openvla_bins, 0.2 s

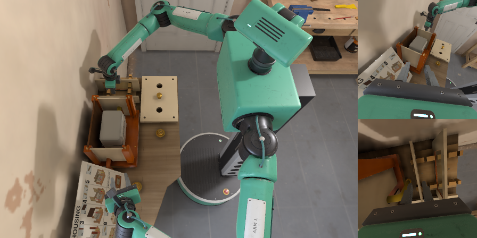R -359 -164 1324, -11 44 89, -3 -90 44, 26. L -222 226 900, -32 -48 82, 94 -29 19, 40. Base. Camera 1283, 5 -44 -90

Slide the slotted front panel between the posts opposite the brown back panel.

128 131 138 128 129 127 59 128 128 128 128 128 128 94 128 128 128
